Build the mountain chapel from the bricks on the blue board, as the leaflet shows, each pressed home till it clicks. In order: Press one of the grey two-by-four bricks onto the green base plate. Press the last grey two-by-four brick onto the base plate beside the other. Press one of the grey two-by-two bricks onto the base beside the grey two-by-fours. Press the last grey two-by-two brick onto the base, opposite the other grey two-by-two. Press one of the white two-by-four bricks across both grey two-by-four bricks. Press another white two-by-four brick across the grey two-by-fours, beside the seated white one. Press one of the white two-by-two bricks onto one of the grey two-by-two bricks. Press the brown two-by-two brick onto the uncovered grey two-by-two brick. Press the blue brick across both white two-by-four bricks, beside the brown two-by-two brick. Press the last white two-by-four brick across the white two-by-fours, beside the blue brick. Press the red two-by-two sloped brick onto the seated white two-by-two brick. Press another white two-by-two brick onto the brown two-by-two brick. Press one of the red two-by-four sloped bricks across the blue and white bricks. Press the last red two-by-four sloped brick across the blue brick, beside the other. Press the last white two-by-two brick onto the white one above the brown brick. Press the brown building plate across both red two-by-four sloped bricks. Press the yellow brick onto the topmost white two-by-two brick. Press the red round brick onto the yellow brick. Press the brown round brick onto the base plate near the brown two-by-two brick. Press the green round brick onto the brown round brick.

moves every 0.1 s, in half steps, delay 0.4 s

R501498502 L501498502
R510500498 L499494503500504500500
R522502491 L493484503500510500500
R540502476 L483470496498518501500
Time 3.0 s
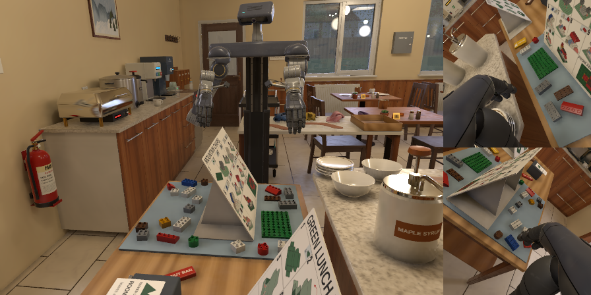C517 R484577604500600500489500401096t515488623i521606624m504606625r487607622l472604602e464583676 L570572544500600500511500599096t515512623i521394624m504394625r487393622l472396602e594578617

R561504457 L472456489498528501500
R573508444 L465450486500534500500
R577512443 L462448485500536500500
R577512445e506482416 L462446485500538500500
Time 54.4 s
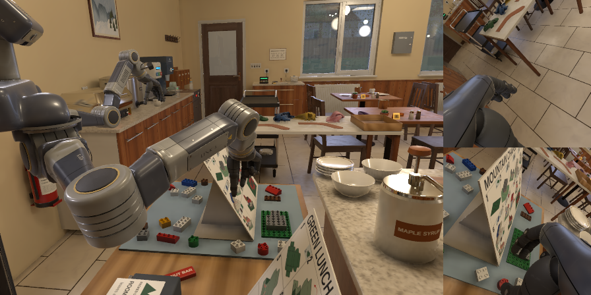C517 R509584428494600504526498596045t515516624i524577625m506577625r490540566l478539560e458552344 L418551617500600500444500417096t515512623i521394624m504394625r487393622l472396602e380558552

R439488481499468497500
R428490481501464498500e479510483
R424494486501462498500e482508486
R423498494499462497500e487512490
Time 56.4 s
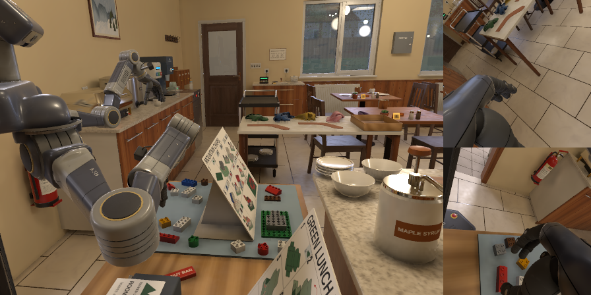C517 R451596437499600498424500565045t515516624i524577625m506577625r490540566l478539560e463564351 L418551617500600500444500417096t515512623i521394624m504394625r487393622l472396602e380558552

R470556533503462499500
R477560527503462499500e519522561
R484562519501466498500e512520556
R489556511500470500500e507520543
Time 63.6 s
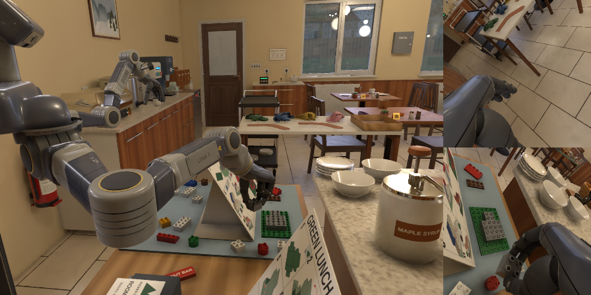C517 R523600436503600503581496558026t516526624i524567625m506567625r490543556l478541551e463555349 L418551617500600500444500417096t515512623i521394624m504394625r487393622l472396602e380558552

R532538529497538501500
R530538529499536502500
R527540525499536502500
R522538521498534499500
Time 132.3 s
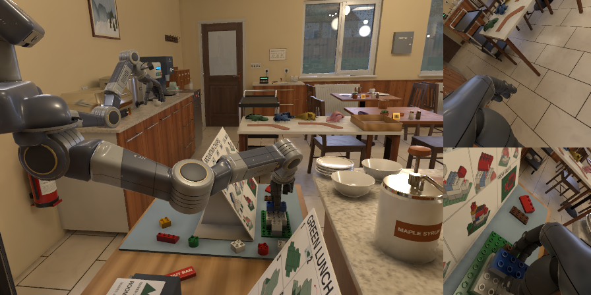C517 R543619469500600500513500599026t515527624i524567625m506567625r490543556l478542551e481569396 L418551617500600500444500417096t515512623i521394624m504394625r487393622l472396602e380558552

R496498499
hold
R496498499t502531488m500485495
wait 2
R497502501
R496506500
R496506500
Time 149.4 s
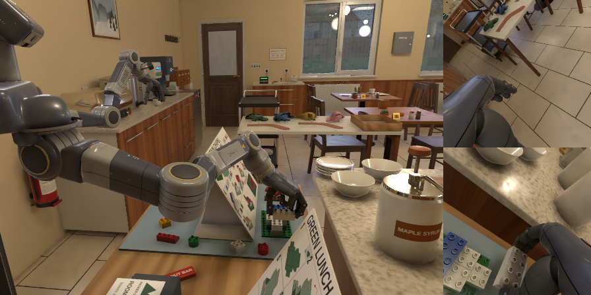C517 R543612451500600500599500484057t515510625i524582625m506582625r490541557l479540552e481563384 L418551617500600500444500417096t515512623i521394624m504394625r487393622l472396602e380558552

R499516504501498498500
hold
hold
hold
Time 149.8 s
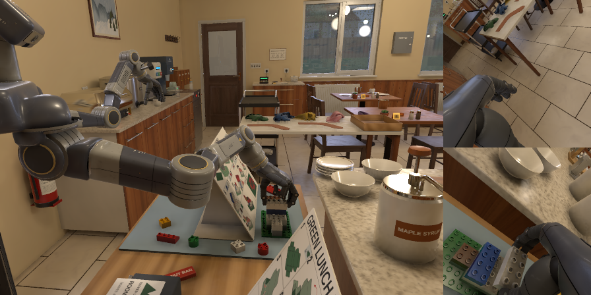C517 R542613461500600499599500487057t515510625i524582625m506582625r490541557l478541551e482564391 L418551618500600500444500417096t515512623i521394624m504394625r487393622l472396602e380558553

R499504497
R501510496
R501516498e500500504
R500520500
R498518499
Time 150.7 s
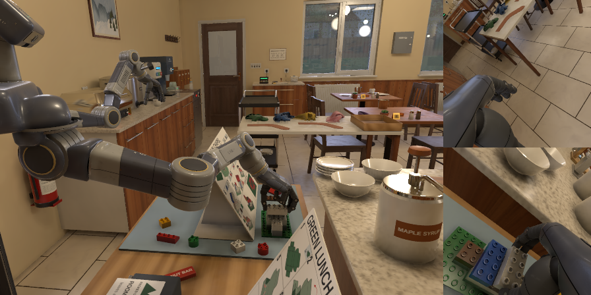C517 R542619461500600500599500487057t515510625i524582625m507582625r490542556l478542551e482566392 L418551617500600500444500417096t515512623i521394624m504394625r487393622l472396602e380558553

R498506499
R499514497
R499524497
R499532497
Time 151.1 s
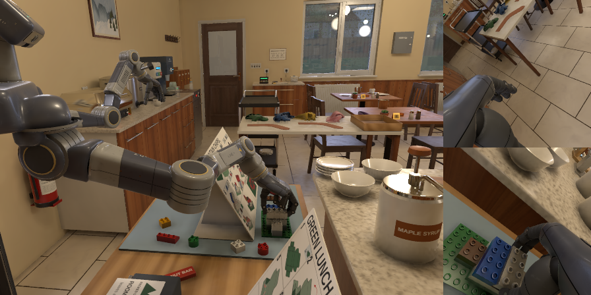C517 R542621461500600500599500487057t515510625i524582625m507582625r490542556l478542551e481567392 L418551617500600500444500417096t515512623i521394624m504394625r487393622l472396602e380558553

R497540497
R499536497
hold
R497520497
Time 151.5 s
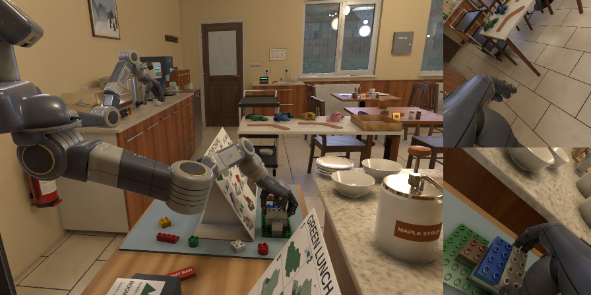C517 R542622461501600500599499487057t515510624i524582625m507582625r490542556l478542551e481568393 L417551617500600500444500417096t515512623i521394624m504394625r487393622l472396602e380558552

hold
R497516497
R497512497
R497506497t502527496i499488499m500488498r500501500
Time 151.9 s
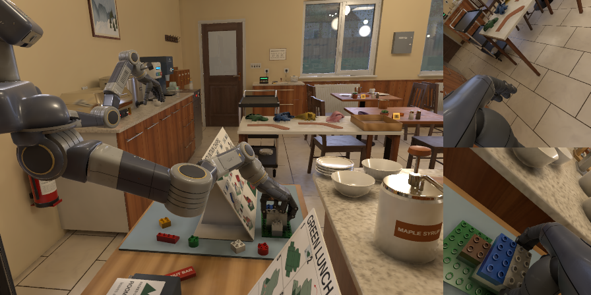C517 R543625461501600500599499487057t515509624i524581625m506581625r490542556l478542551e481569393 L418551618500600500444500417096t515512623i521394624m504394625r487393622l472396602e380558552

R497502497t500509500i499496500m500496500
R497500497t500499500i500501500m500501500r500499500
Rt500498500i500502500m500502500r500499500
R496498499t500497500i500503500m500503500
R496482499t500496500i500504500m500504500
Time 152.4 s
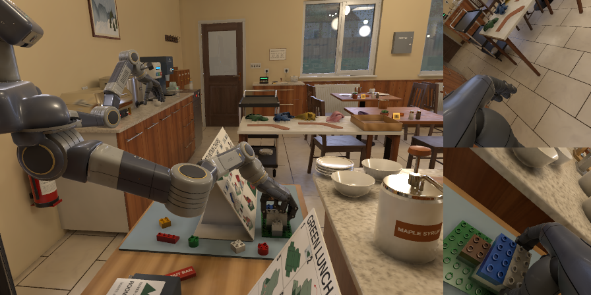C517 R542625461501600500599499487058t515509624i524582625m507582625r490542556l478542551e481569393 L418551618500600500444500417096t515512623i521394624m504394625r487393622l472396602e380558552

R496460499502498501500t500505500i499496500m499500500r500499510l501497509e505480498
R490432505503488499500t500511500m499500500e505468482
R479410511506476496500r500499508e503468471
R466406517511468494500t500506500i500497500m500495500l500500502e500470461
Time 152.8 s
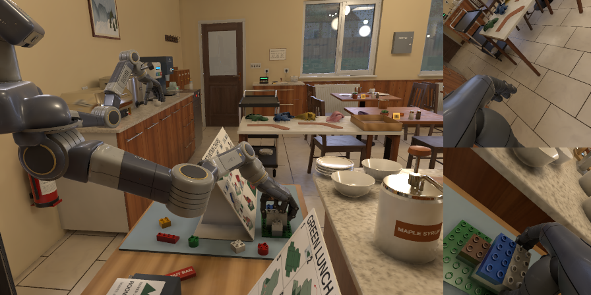C517 R542625461500600500599500487063t515506624i524584626m507584625r490542556l478542551e481569393 L418551617500600500444500417096t515512623i521394624m504394625r487393622l472396602e380558553

R457414522514466491500t501516498i499490499m500487499r500500498l500501498e496478460
R451422528515468489500t500501500i500497500m501495500r500500501l501500500e494486466
R447426531517468489500t500499500r500500501l500500501e494492472
R445428532516468487500m500501501e494494476
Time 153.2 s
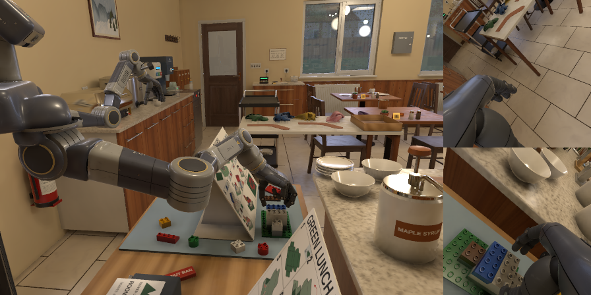C517 R540611463502600502600498497054t515514625i523581626m506585625r490540565l479539559e482564389 L418551617500600500444500417096t515512623i521394624m504394625r487393622l472396602e380558553

R443430531515470484500t500497500e494494476
R439432530515470484500e495492481
R436434531515468484500e495496485
R436434533513468484500e498490493
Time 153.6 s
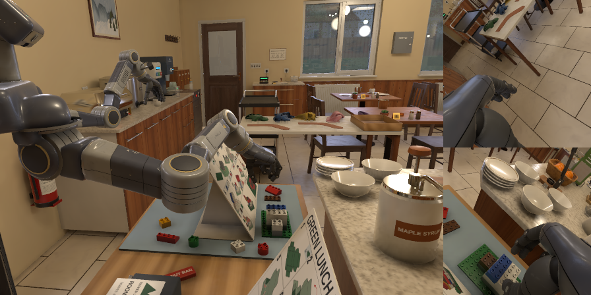C517 R529591470509598517596488524044t515518624i523577625m507579625r490540566l479539560e480559378 L418551617500600500444500417096t515512623i521394624m504394625r487393622l472396602e380558552

R434432532511468483500
R428432530509468482500
R423434526507468481500
R412446517503468482500e501480496
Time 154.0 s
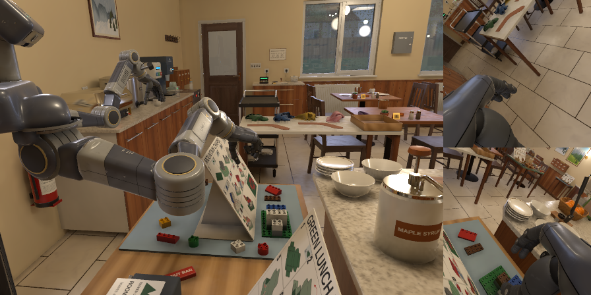C517 R517578477515595528587474541046t515516624i523577626m506577625r490540566l478539560e479558375 L418551617500600500444500417096t515512623i521394624m504394625r487393622l472396602e380558552

R404460510500468483500e500482494
R399490506498468484500e500498496
R398522508496468483500e500510500
R408546522492468486500e506514517
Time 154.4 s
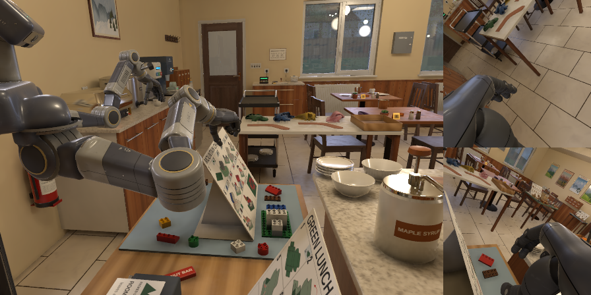C517 R502563484520590539570459559046t515516624i523577626m506577625r490540566l478539560e479555374 L418551617500600500444500417096t515512623i521394624m504394625r487393622l472396602e380558552

R419554537490466487500e511512539
R430558554487466489500e517508556
R439560564485468490500e519502574
R447558570483468493500e516496579
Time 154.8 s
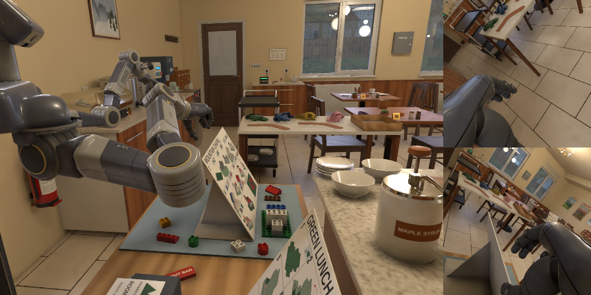C517 R480561487522588542548452574046t515516624i523577626m506577625r490540566l478539560e479553374 L418551617500600500444500417096t515512623i521394624m504394625r487393622l472396602e380558552

R454554574482468495500e511490583
R460552577481468495500e507486588
R464554576480468497500e501486591
R469554574480470501500e494490588
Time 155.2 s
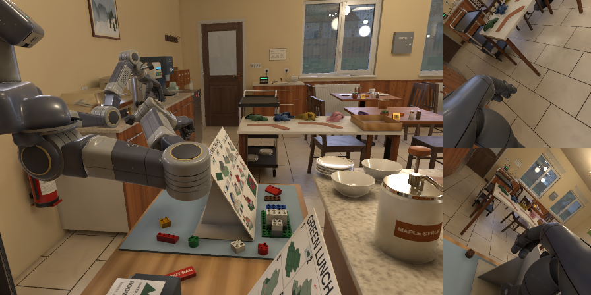C517 R463575500519591538520459589046t515516624i523577626m506577625r490540566l478539560e483554390 L418551617500600500444500417096t515512623i521394624m504394625r487393622l472396602e380558553

R471550575480470501500
R472554573480468501500
R475558570480468503500
R480558567481470505500
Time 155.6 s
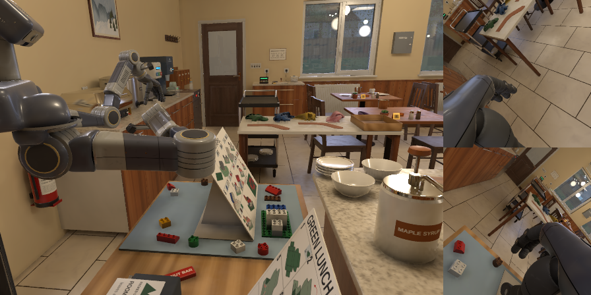C517 R454588517514595527496473596046t515516624i523577626m506577625r490540566l478539560e484551410 L418551618500600500444500417096t515512623i521394624m504394625r487393622l472396602e380558552

R479564565483472506500
R481572561484478507500
R482578553486488508500
R488576536490496505500
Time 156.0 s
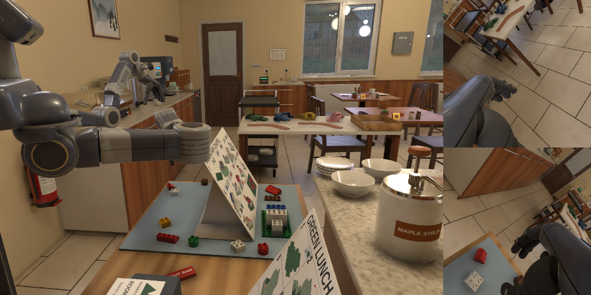C517 R448599531508598515476487596046t515516624i523577626m506577625r490540566l478539560e480552425 L418551618500600500444500417096t515512623i521394624m504394625r487393622l472396602e380558552

R494564521495500502500
R497544507e485518518
R498526499e495510507
R501510498
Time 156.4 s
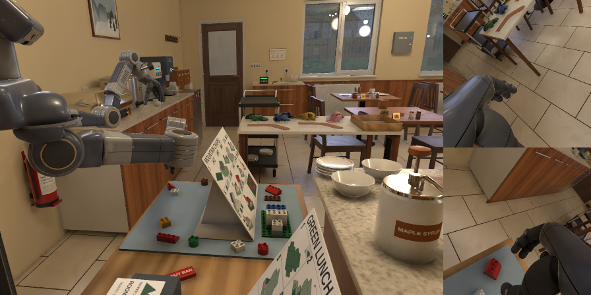C517 R443618546500600501460499592046t515516624i523577626m506577625r490540566l478539560e466564446 L418551618500600500444500417096t515512623i521394624m504394625r487393622l472396602e380558552

hold
hold
hold
R500498496
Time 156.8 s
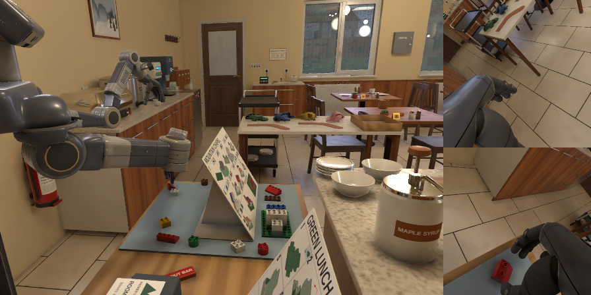C517 R443626548500600500460500592046t515516624i523577626m506577625r490540566l478539560e464567448 L418551618500600500444500417096t515512623i521394624m504394625r487393622l472396602e380558552

hold
R501506496
R503524497
R503532499500502500500t500503500i500498500m500498500
R501530498t501512498i500494499m500494498r500500498l501500498
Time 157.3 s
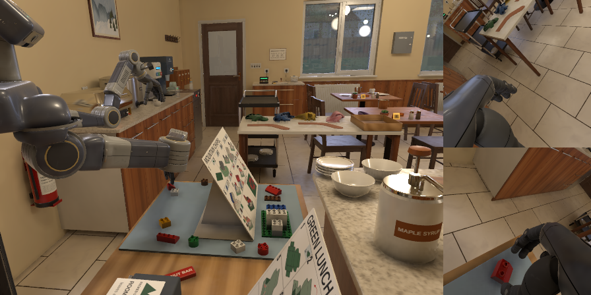C517 R443627548500600500461500592046t515516624i523577626m506577625r490540566l478539560e464567448 L418551618500600500444500417096t515512623i521394624m504394625r487393622l472396602e380558552

R499520497t500507500i500493500m500493500r500500499l501500500
R500510496t500510500i500488500m500488500r500500501
Rt499508501i500489500m500490501r500500501l500500501
Rt500502499i500499499m500499499
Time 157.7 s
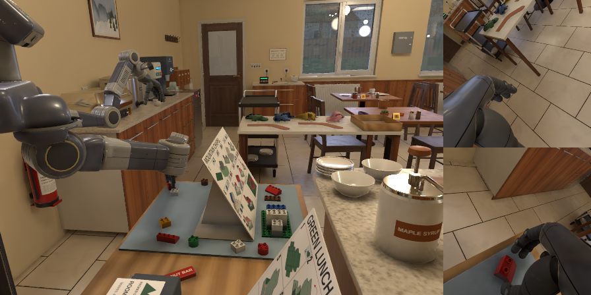C517 R443632548500600500461500592043t515518624i523576625m506576625r490540566l478539560e463570448 L418551618500600500444500417096t515512623i521394624m504394625r487393622l472396602e380558552

Rt501515496i499495498m500496497r500500497l500500498
Rt503527490i498490496m500490494
Rt503530489i498486496m499487495r500500497l501500497
R499498497t503530489i498483495m499484494r500500497l501501497
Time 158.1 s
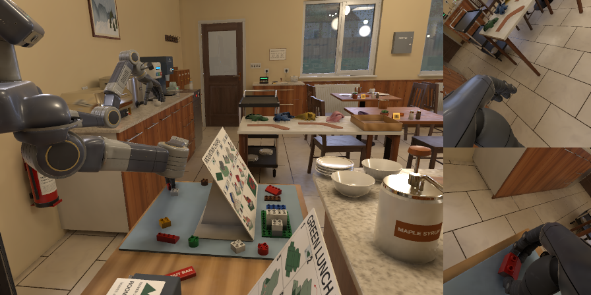C517 R443634548500600500461500592028t515525625i524567626m506568626r490540566l479539560e462571448 L418551618500600500444500417096t515512623i521394624m504394625r487393622l472396602e380558552

Rr500500497
Rr500500497l500500498
R500498496m500485495r500500497l500500498
hold
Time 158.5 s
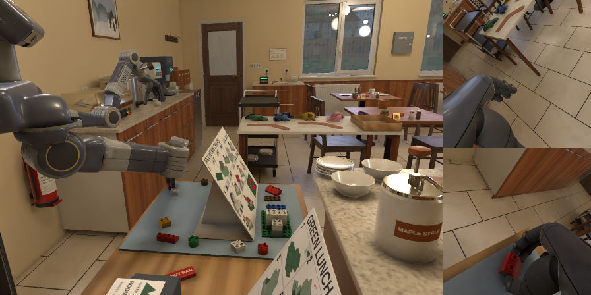C517 R443634548500600500461500592026t515528624i523568625m506569625r490540564l479539558e462571448 L418551618500600500444500417096t515512623i521394624m504394625r487393622l472396602e380558552

Ri499484495r500501497l500501498
hold
hold
Rt503530488r500501499l500501498e493514502
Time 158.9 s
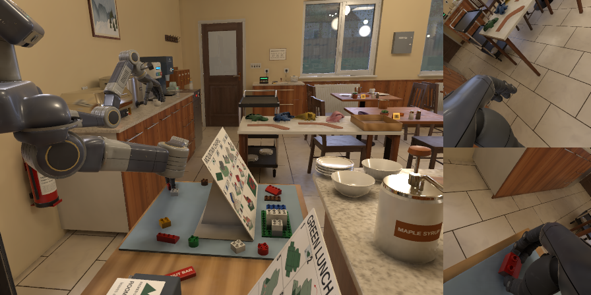C517 R443634548500600500461500592026t515527624i523568625m506568625r490540560l479540554e463571448 L418551618500600500444500417096t515512623i521394624m504394625r487393622l472396602e380558552

Re487528499
Re484536496
Rm499485494r499501499e483534500
Re480532501
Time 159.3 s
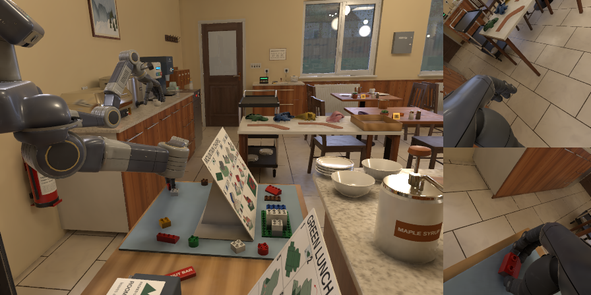C517 R443634548500600500461500592026t515527624i524567625m507568625r490541557l478541552e462572448 L418551618500600500444500417096t515512623i521394624m504394625r487393622l472396602e380558552

Re478532502
Re477528504
hold
hold
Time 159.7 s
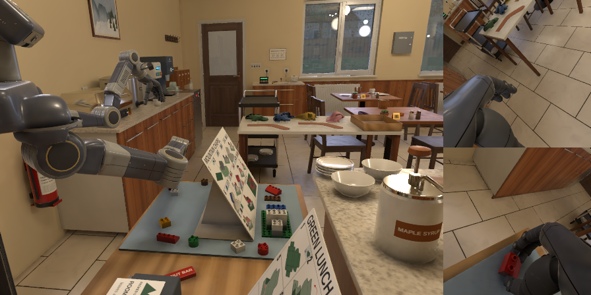C517 R444634548500600500461500592026t515527624i524567625m506568625r490542557l478542551e460578447 L418551618500600500444500417096t515512623i521394624m504394625r487393622l472396602e380558552

R499496497
R499482497
R502460494
R507434481503506499500
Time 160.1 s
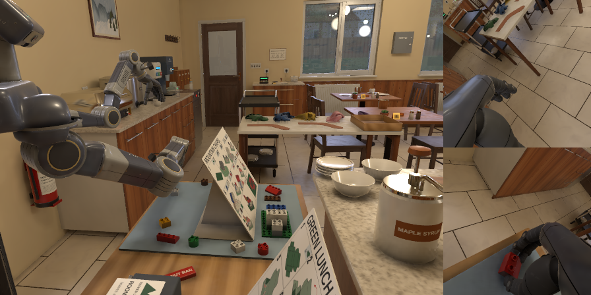C517 R443634548500600500461500592026t515527624i524568625m506568625r490542556l478542551e456583447 L418551618500600500444500417096t515512623i521394624m504394625r487393622l472396602e380558552

R511418466505514498500
R518414447507522498500
R525418435511530500500
R529424430513532499500
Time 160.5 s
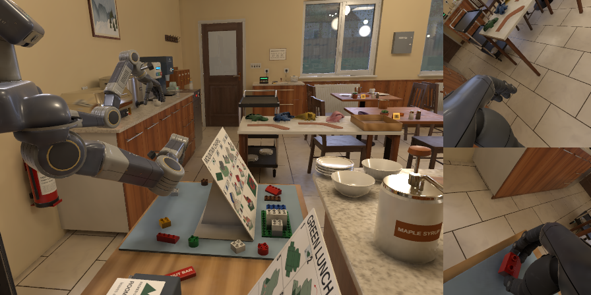C517 R444629547500600500462500592026t515527624i524568625m506568625r490542556l478542551e459582445 L418551618500600500444500417096t515512623i521394624m504394625r487393622l472396602e380558552

R530426428513532499500e533504431
R533428427513534501500e527502435
R535428428514534501500e521504441
R538428431514532501500t504530489r500501500e517502446
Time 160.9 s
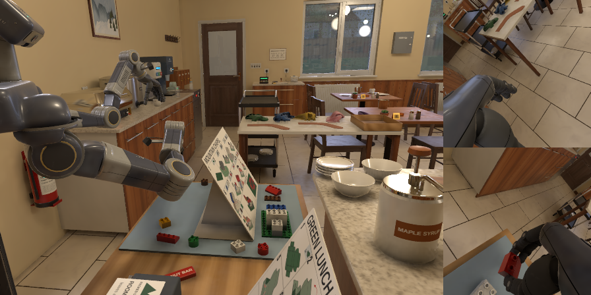C517 R448612538502600506477494597026t515527624i524568625m506568625r490542556l478542551e466582435 L418551618500600500444500417096t515512623i521394624m504394625r487393622l472396602e380558552

R541428432512532502500
R546426436511532504500
R549426440511532504500
R555426446510532506500
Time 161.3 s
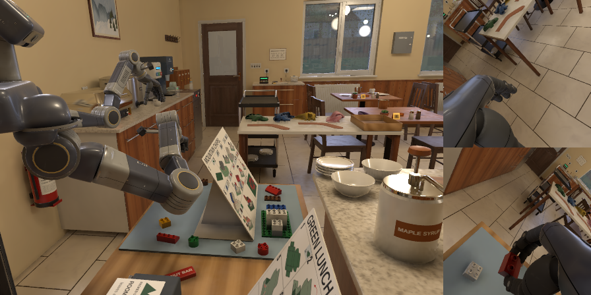C517 R455596523505598517502483598026t515527624i524567625m506568625r490542556l478542551e472584420 L418551618500600500444500417096t515512623i521394624m504394625r487393622l472396602e380558553

R560428450510532508500
R566432452508532507500e517468479
R572440453506532507500e517466479
R578452449503532508500e513472477
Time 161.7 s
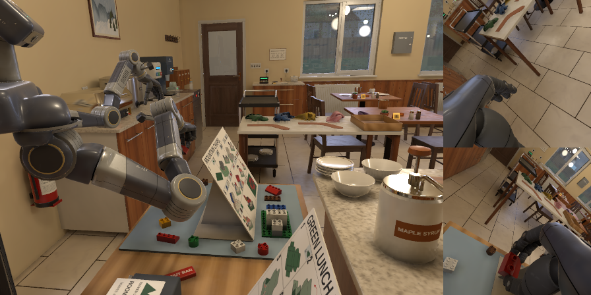C517 R466580509508596526527473593026t516527624i524568625m506568625r490543556l478542551e475583411 L418551618500600500444500417096t515512623i521394624m504394625r487393622l472396602e380558553

R581468446503532510500e508486469
R581490439502532511500e502494468
R580510437498532510500e497508464
R578524436496532509500e494512466
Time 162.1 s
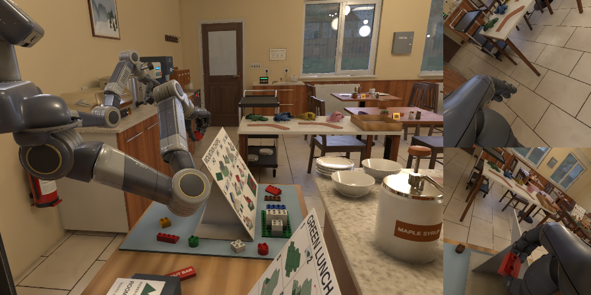C517 R480565499509595530550470581026t516527624i524568625m506568625r490543556l478542551e478577406 L418551618500600500444500417096t515512623i521394624m504394625r487393622l472396602e380558553

R576534437496532511500e493514469
R574542441494532510500e492514471
R572546442492532510500e493510480
R569550443489532511500e494508483
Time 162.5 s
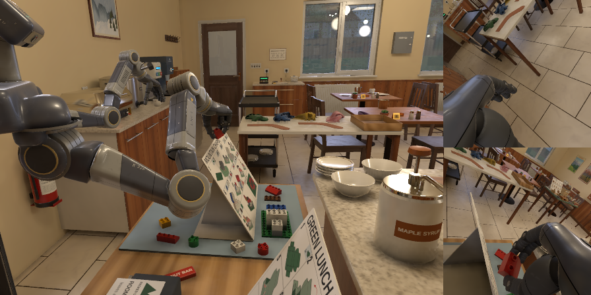C517 R499562486509595528571474566026t516527624i524568625m506568625r490543556l478542551e479576398 L418551617500600500444500417096t515512623i521394624m504394625r487393622l472396602e380558552

R568556445487532510500e495508485
R565562448488534508500e495510492
R559568452488534508500e495510496
R556572455487534506500
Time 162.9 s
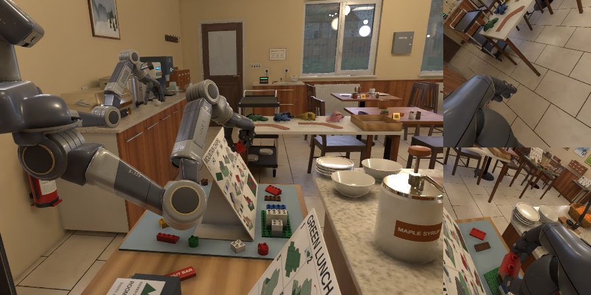C517 R517573471506598521588485545026t516527624i524568625m506568625r490543556l478542551e477579391 L418551617500600500444500417096t515512623i521394624m504394625r487393622l472396602e380558552

R550578459487532506500
R540586468487532506500
R531588476488532504500
R519580484491528501500e490518513
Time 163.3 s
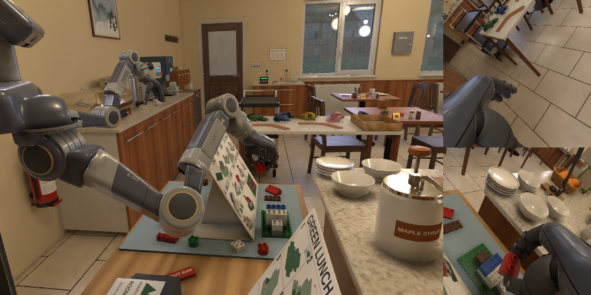C517 R532588460502599511598495522026t516527624i524568625m506568625r490543556l478542551e476581389 L418551617500600500444500417096t515512623i521394624m504394625r487393622l472396602e380558553

R510564491496522499500e492516510
R501544496498514499500
R499526497500508500500
R498510499
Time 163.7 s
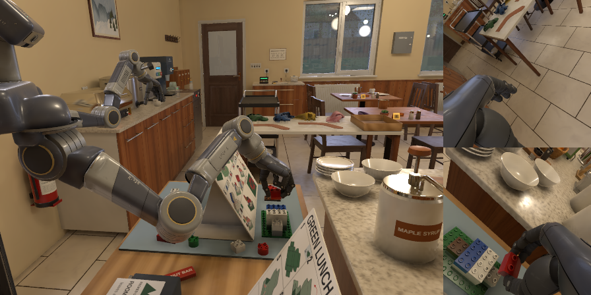C517 R540607453500600501600501498026t516527624i524568625m506568625r490543556l478542551e474586392 L418551617500600500444500417096t515512623i521394624m504394625r487393622l472396602e380558552

R498502499500502500500
hold
hold
R496504499
